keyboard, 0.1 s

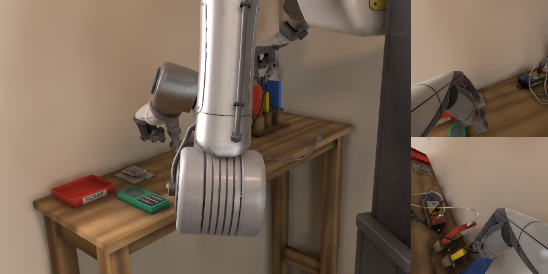R 159 293 1415, -6 99 14, -97 -9 20, 0, tips 18 44 133, 18 59 135, 7 48 68, -11 47 61. L -96 343 996, 15 91 38, 72 16 -68, 10, tips 17 -32 122, 18 -70 124, 7 -47 80, -11 -43 71. Base. Camera 449, -1 31 95, 100 4 0

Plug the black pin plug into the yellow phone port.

R> d1 s1 L> x1
